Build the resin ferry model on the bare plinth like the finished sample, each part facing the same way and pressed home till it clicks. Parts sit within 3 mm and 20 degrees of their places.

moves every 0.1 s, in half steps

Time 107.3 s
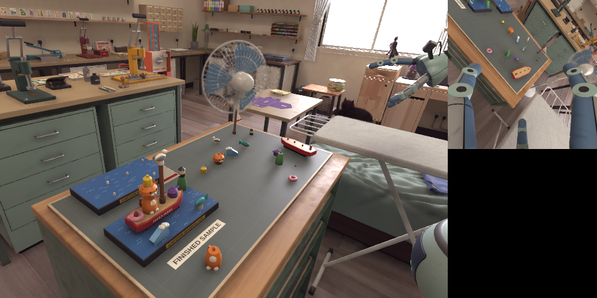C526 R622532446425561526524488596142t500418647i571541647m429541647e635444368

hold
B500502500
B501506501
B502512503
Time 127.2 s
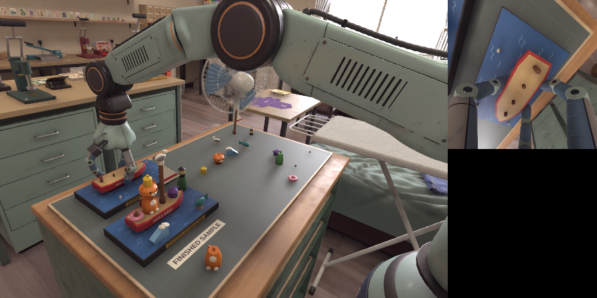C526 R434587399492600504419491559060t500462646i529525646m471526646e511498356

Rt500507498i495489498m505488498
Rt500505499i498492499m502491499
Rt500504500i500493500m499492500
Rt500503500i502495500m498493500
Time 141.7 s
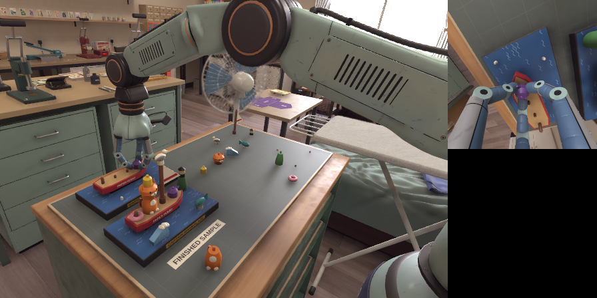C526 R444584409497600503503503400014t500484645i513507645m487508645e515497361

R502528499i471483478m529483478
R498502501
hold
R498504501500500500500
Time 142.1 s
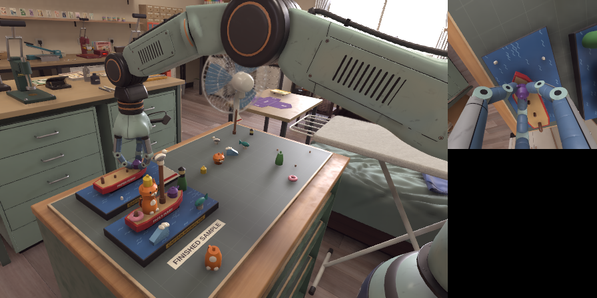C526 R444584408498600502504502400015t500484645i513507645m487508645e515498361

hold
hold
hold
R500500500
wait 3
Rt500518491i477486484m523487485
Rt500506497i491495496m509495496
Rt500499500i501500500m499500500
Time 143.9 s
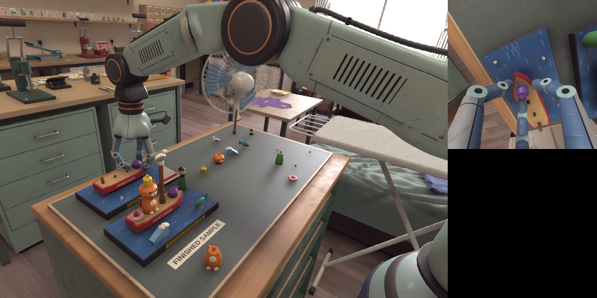C526 R444584409498600502503502400034t500475647i523513647m479512646e515497361

Ri499499500
hold
R501498502t500494500i504502500m493503500
R514474502i505503500m491505500
R532450503t500495500m494504500
R569442506502506503500m498501500
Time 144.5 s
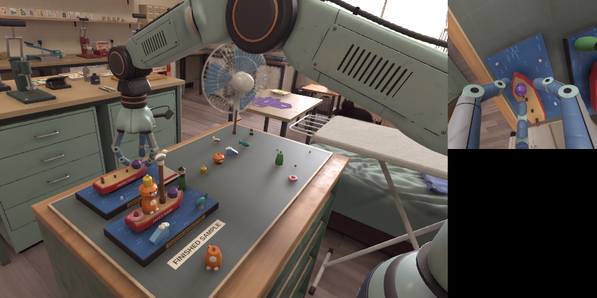C526 R447578409497600502504503400046t500469647i526515647m472516647e517490361

R603454511504516509500
R621470513511536519500
R630486511516554528500
R633498509513564528500
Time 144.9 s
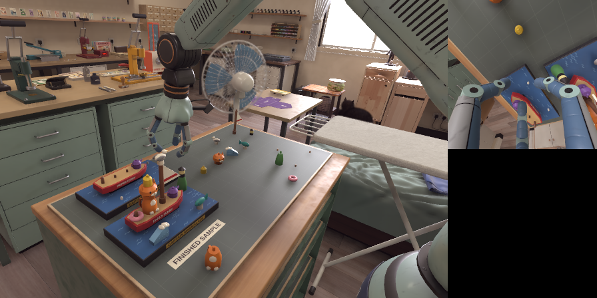C526 R471571412485598513478509403047t500469647i527516647m472516647e536463357

R634506510507568522500
R628512512499570518500
R627516513493572515500
R627520513490572510500
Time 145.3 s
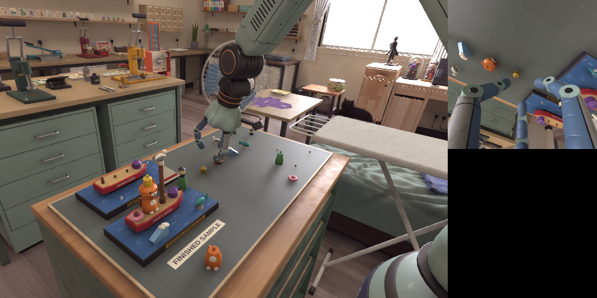C526 R499573416479595523431502428047t500469647i527516647m472516647e551452355

R627522513489574508500
R624524513488572507500
R625526515484574502500
R625528517476572495500
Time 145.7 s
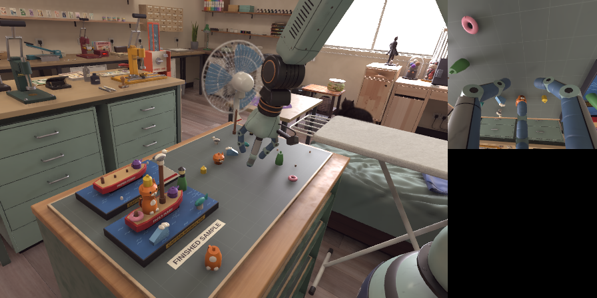C526 R527578419486596523403492476047t500469647i527516647m472516647e560450358

R620530518472568489500
R606532516475556486500
R591530512480540487500
R569528509488520491500
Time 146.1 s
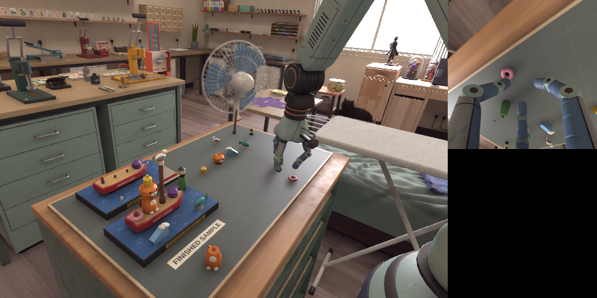C526 R551585422500600508402498518047t500469647i527516647m472516647e566454367

R545524507
R522514503
hold
hold
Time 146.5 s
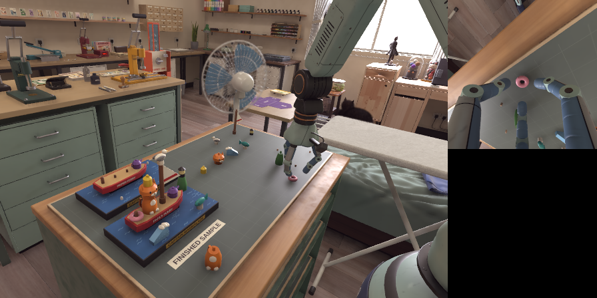C526 R557588423502600506402500521047t500469647i527516647m472516647e568456370

hold
hold
R500512500501500502500t500505500i495497500m504498500
R500524503
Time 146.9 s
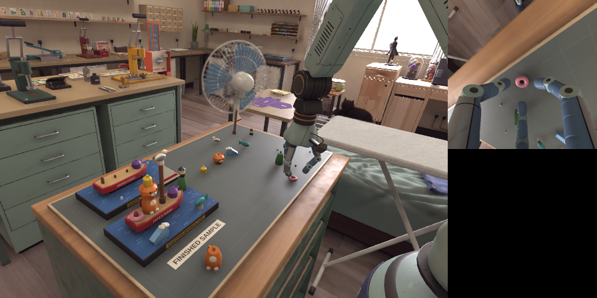C526 R557589423501600507402500520045t500470647i526515647m473515647e568456371

R500528503t500506500i495497500m504498500
R501526502t500505500i495497500m504498500
R500520500t500505500i495497500m504498500
R500512500t500505500i495497500m504498500
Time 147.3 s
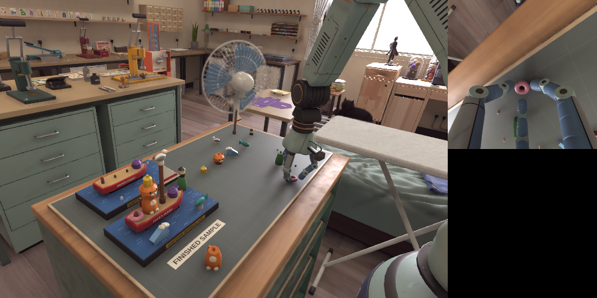C526 R557595423501600507402500521031t500477647i520512647m478513647e567459374

R500506500t500505500i495497500m504498500
Rt500505500i495497500m504498500
Rt500500499i499499500m504498500
Rm505497500
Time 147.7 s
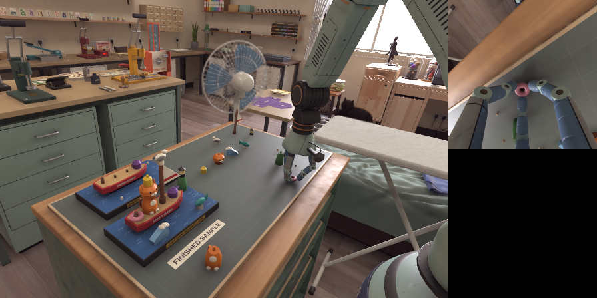C526 R557595423501600507402500521024t500480647i518510648m482511647e567460374

Rt500505498i494497497m503498498
Rt500509497i490494495m506496496
Rt500510497i488494495m507496496
Rt500507498i491494496m506496497
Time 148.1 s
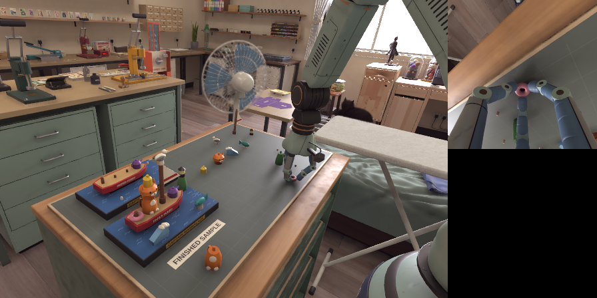C526 R557596423501600507402500521022t500482646i516510647m483510646e567460374

hold
Ri492493496
R497498500m507496497
R485480496t500507497i491493496
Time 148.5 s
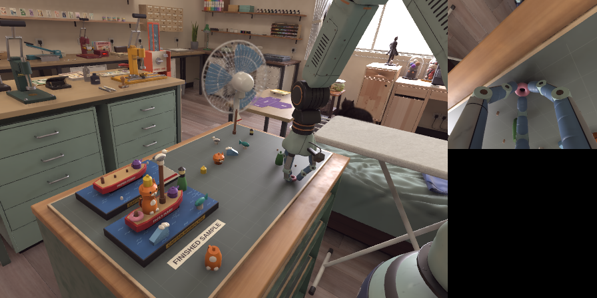C526 R557595423501600507402500521022t500482647i516510647m483510646e566460374

R468460491
R437450482500496500500t500508497
R409452475500494500500
R393456472500492500500
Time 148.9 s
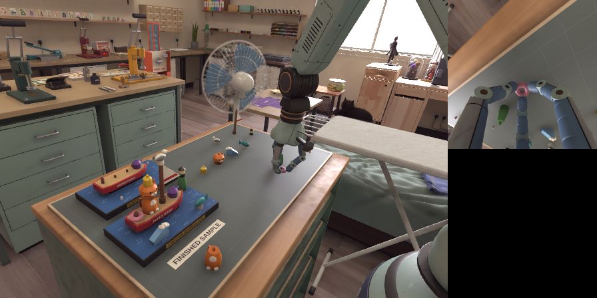C526 R544586419501600507402500518022t500482647i516510647m483510646e562454366

R389460470498492501500
R390464469497492500500
R389468470500492500500
R386470470500492500500
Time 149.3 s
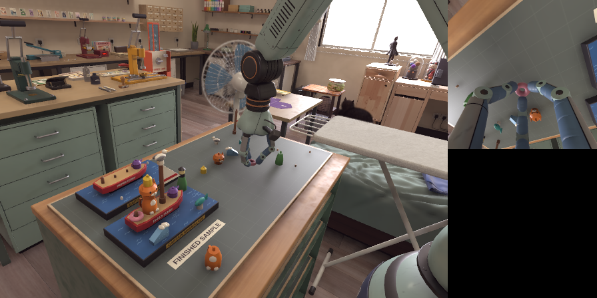C526 R520578413501600507401500512022t500482647i516510647m483510646e553453359

R385472468498492501500i491492495
R385476468498492501500
R385478468500492500500
R385480468500492500500
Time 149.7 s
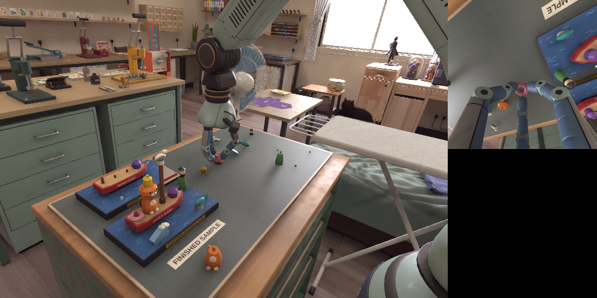C526 R495572405501600507400501506013t500486645i512506645m486508645e543456354

R382482468500490503500t500504498i494498497m505497498
R383488470500492503500t500502499i497500499
R405492476500494500500t500500503i502503504m499501503
R453496487500496500500t500499503
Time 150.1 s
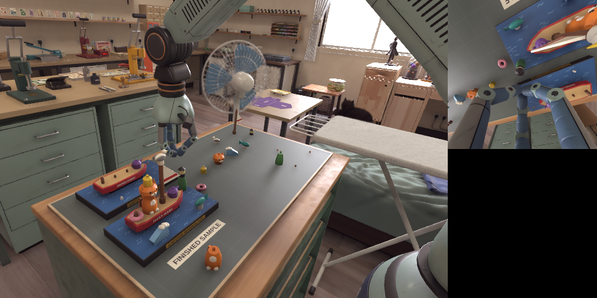C526 R471569399501600507400501501004t500490644i508504643m490506644e532463352

Rt500501502i501501503m499500503
Rt500504500i497499501m502498501
Rt500505500i496498500m504498500
Rt500505500i496498500m505498500
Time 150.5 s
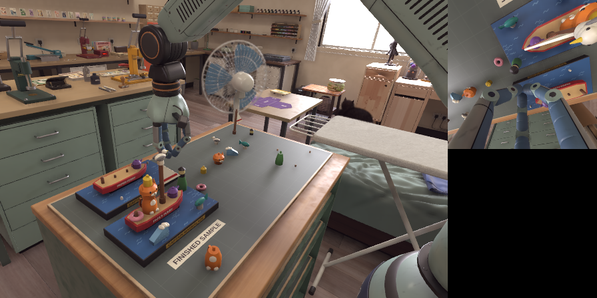C526 R470568398500600507400501500002t500492647i508505647m490506647e531464352

R504498502500504500500t500490500i508504500m494504500
R516488505500514500500t500477500i519510500m483510500
R530482510498532501500t500477500i519511500m482510500
R538492514498558504500
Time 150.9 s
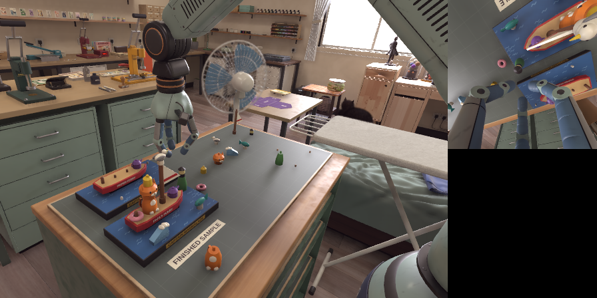C526 R473566399501600506401500512034t500474647i521512647m479513647e534462352

R541506515498580504500
R538518514497590502500
R538528514497592502500
R538540514497592502500
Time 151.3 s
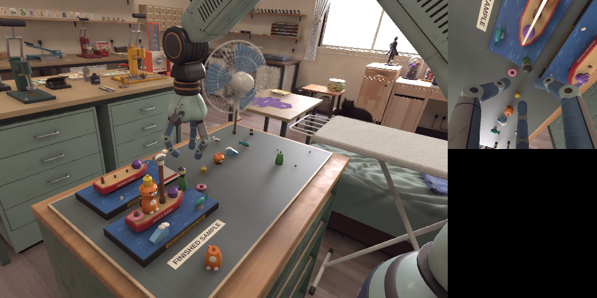C526 R481570403501600503428498569046t500469647i527516647m473516647e537461354

R537550513497584502500
R530564510497562500500
R522568509498538501500
R512560503500516500500
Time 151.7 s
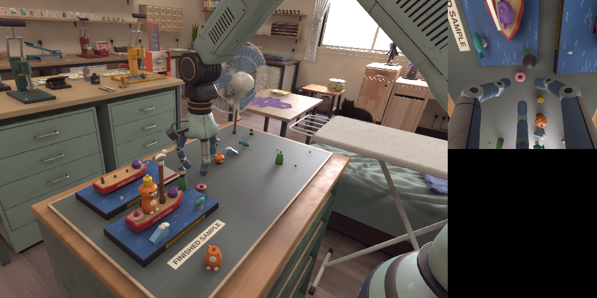C526 R488582405500600500468500595046t500469647i527516647m473516647e536465360

R506544501
R503522500
hold
R500498500
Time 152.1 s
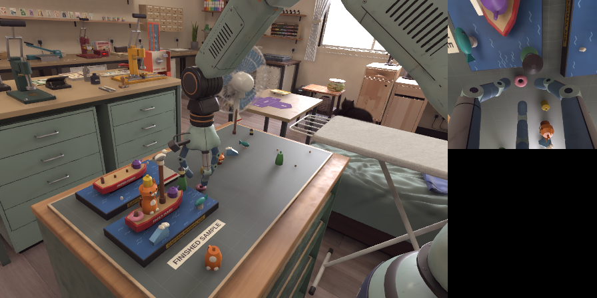C526 R489588405500600500469500595046t500469647i527516647m473516647e535468361

hold
R499504498t500506500i495497500m505497500
R499514496
R500524493498500501500t500506500i495497500m505497500
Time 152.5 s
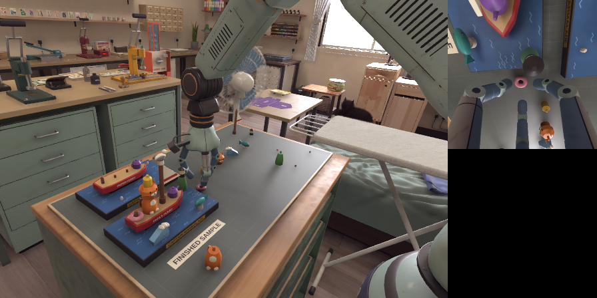C526 R488590405500600500469500595039t500473647i524514647m476514647e534468362

R501528494t500506500i495497500m505497500
R502528499t500506500i495497500m505497500
R500520500t500506500i495497500m505497500
R500512500t500506500i495496500m505497500
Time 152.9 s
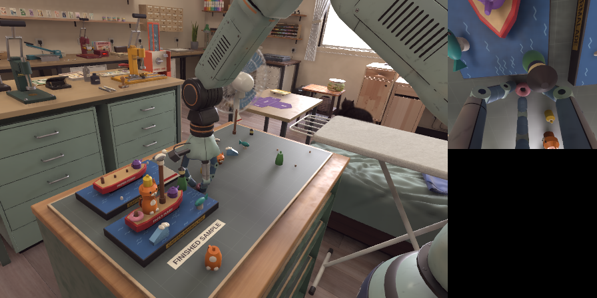C526 R488595404500600500469500595026t500480647i518511647m481511647e533471363

Rt500506499i494496499m503498499
Rt500503499i495497498m505497498
Rt500506496i491495495m509495495
Rt500507496i490494494m510494495
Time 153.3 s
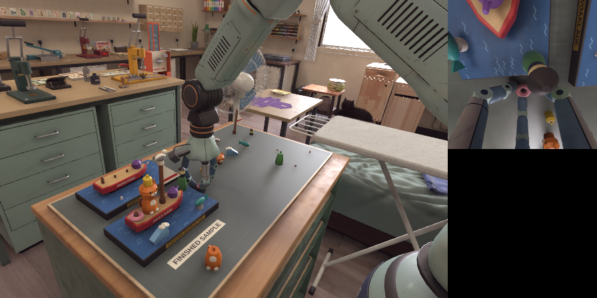C526 R488595404500600500469500595023t500482647i517510647m482510647e533471363

Ri491495495
Rm509495496
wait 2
R500472500
R497440500
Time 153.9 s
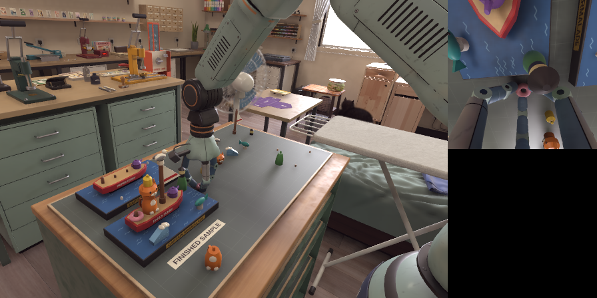C526 R489594404500600500469500595022t500482646i517510647m483510647e533470363

R486410498
R472398493500498500500
R448398486500490500500
R426416480499478498500
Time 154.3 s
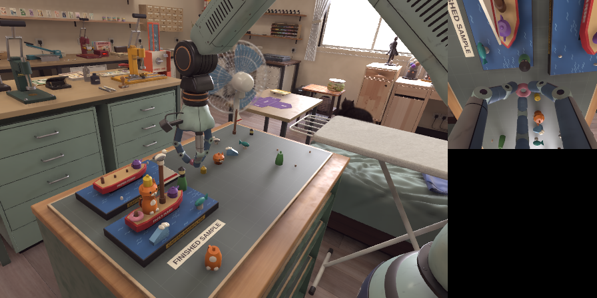C526 R483573402499600500466500594022t500482646i517510647m483510647e537462356

R405442476499460498500
R394470471499444498500
R386494467499432498500
R385512468500428500500
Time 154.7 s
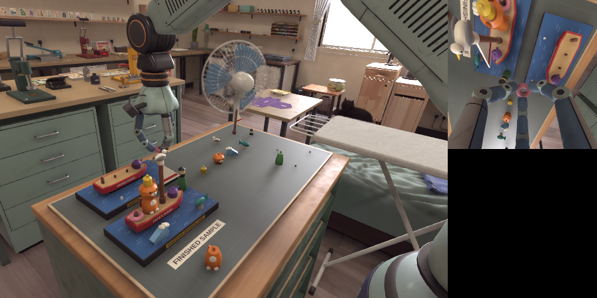C526 R461564396501600500433501574022t500482646i517510647m483510647e527469353

R387528469498430501500
R393536470497436500500
R409540475498448501500
R426540480498460501500
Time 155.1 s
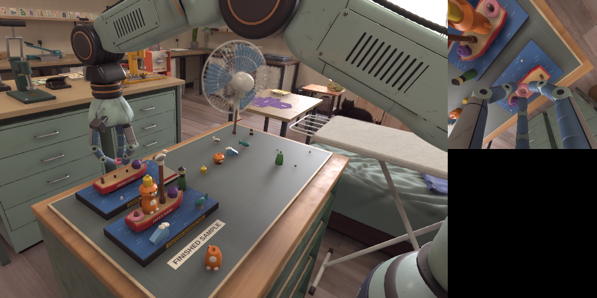C526 R438571389503600499406503535022t500482646i517510647m483510647e512490352

R447534485500478503500
R466530491
R482516496501500502500
R496506501500500500500
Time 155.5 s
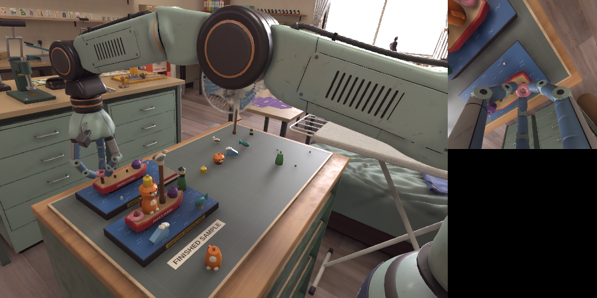C526 R430577387502600500403502526022t500482646i517510647m483510647e507504351

hold
hold
hold
hold
R500502500
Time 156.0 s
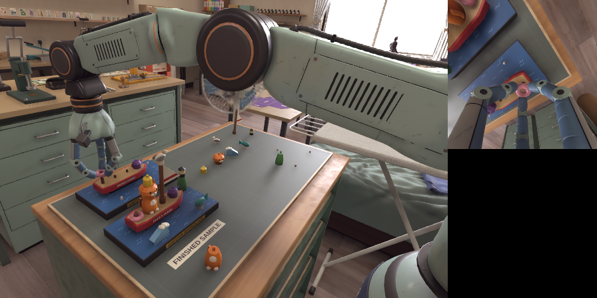C526 R430577387502600499403502525022t500482646i517510647m483510647e507504351

R500504503i490496496m509494495
R500506503
R498508501
R498510501
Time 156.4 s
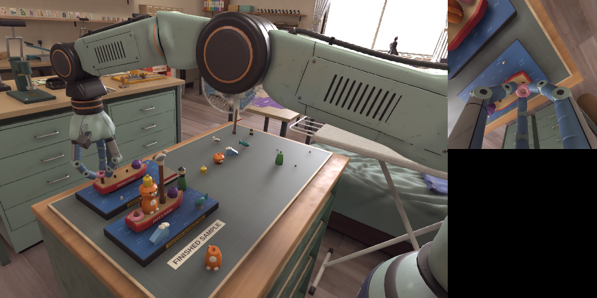C526 R430579387502600499403502525022t500482646i517510647m482510646e506505351

R500510500
R500510500
R500510500
R500512500
